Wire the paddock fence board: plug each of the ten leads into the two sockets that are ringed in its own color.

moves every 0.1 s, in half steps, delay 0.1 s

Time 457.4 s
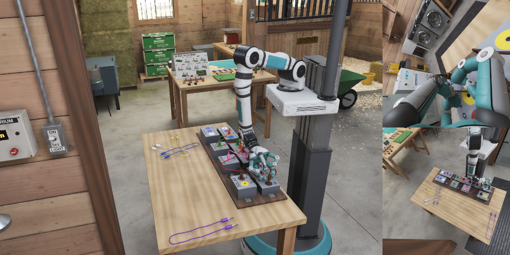C525 R581696533530548417511584553048t500528600i526492608m520527647r481528646l475491608e563562585

R502482499522480521500
R502486499524480520500
R502486499525480522500
R502486499525480522500
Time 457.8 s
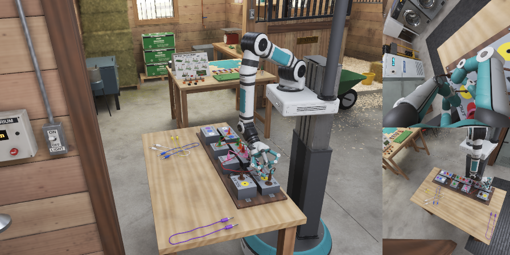C525 R581693532532563430493576565049t500528600i526492608m520528647r480528646l475491608e570552584

R503488501525480522500
R503488501525480522500
R504488498524480520500
R504488498524480520500
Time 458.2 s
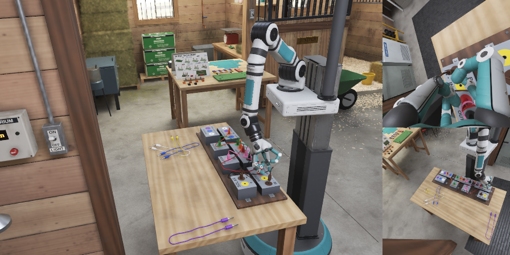C525 R581691533530580448471559575049t500528600i526492608m520528647r480528646l475491608e580542583

R504488500525480522500
R504488498525480522500
R504488498524482520500
R502490499521482519500
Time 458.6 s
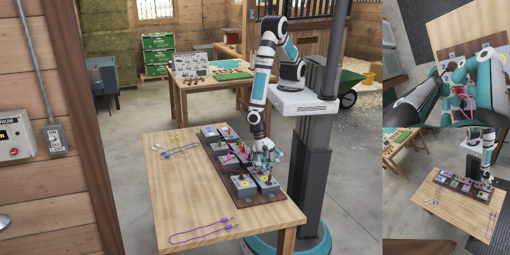C525 R581689533521593470449536578049t500528600i526492608m520528647r480528646l475491608e592535581

R503490501520482520500
R503492501519484518500
R504490500521484517500
R504490500521484519500
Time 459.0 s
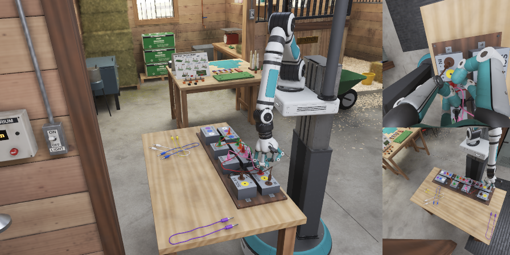C525 R581688532512598485437519575049t500528600i526492608m520528647r480528646l475491608e597534579

R503492501521484519500
R501494502515488513500
hold
hold
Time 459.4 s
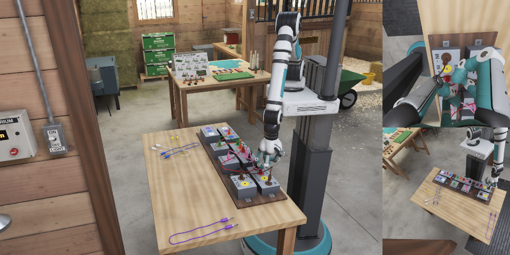C525 R581686532500600499427501569049t500528600i526492608m520528647r480528646l475491608e603533576

hold
hold
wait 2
R501500502
hold
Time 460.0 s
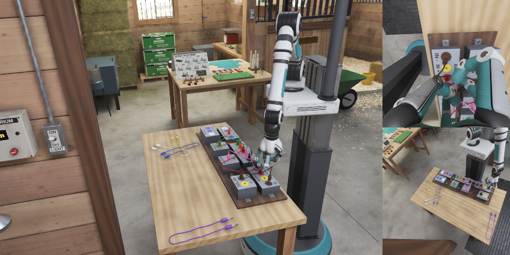C525 R581686533500600500427500569049t500528600i526492608m520528647r480528646l475491608e603533576

hold
hold
Rt500492519m498497500r502497500
Rt500479534
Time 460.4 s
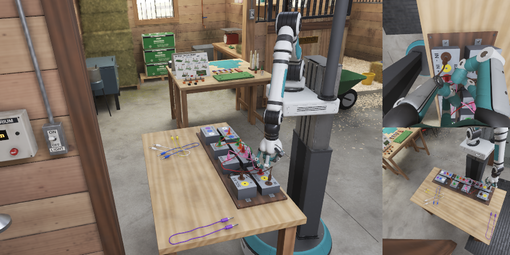C525 R581686533500600500427500569049t500528601i526492608m520528647r480528646l475491608e603534576

Rt500481527m498497500
Rt500484513
Rt500484507
Rt500483508
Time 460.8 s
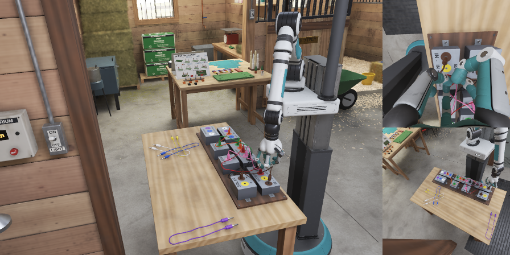C525 R581686533500600500427500569030t500507630i526492608m518525647r482525646l475491608e603534576

Rt500480510
Rt500479508
Rt500482505
Rt500489502
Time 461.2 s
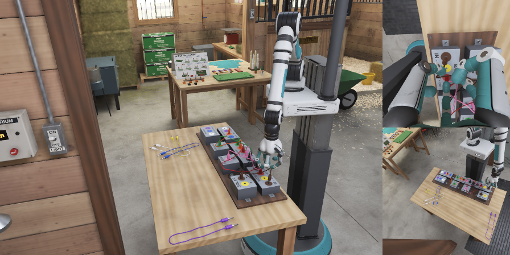C525 R581686533500600500427500569036t500483642i526492608m518525647r482525646l475491608e603534576

Rt500495500
hold
R501502502t500498501
R501522502501500502500t500494504
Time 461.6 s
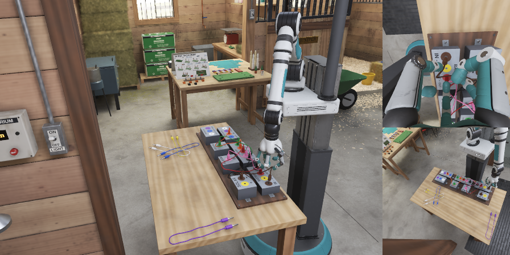C525 R581687533500600500427500569042t500475643i526492608m518525647r482525646l475491608e603534576

R499542503
R502544504
R502530504
R502514504500500500500
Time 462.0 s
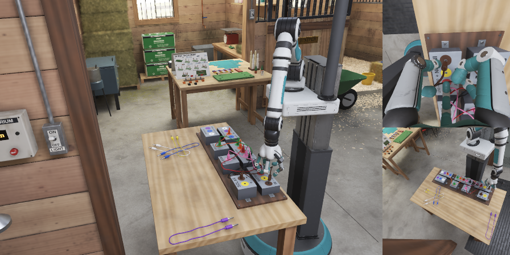C525 R581695533499600500427499569045t500470646i526492608m518525647r482525646l475491608e601539572

hold
hold
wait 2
Rt500510500m494492500r505492501
Rt500512502m495493501r505493501
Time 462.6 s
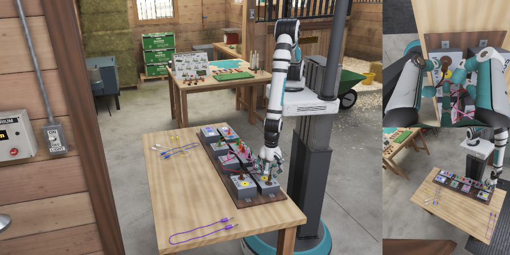C525 R581696533500600500427499569045t500470647i526492608m518525647r482525646l475491608e600540571

Rt500512502m495493501r505493501
Rt500513499m495493500r505493500
Rm495493500r505493500
Rm494492499r506493499
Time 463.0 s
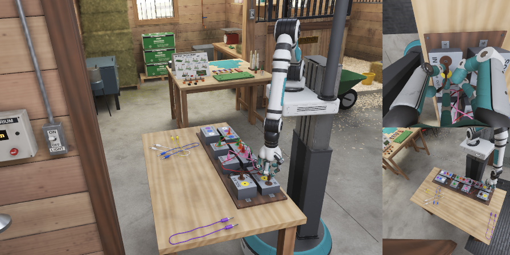C525 R581696533500600500427499569018t500487647i526492608m511515648r489515648l475491608e600540571

Rt500503499m494491498r507491498
Rt500502500m493490496r507490496
R501498502t500502500m494492496
Rt500503500m492490494r505493496
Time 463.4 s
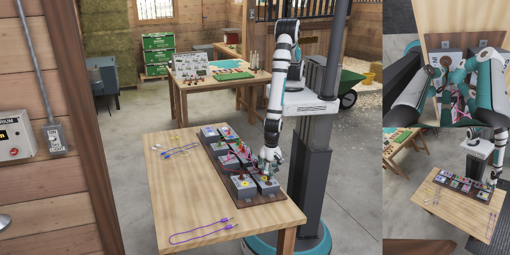C525 R581696533500600500427499569004t500489647i526492608m506507646r494508646l475491608e600540571

Rt500504499m490489492r507491494
Rt500506498m489489491r510489492
Rt500508496m488488489r511489491
Rt500510493m487488488r512489489
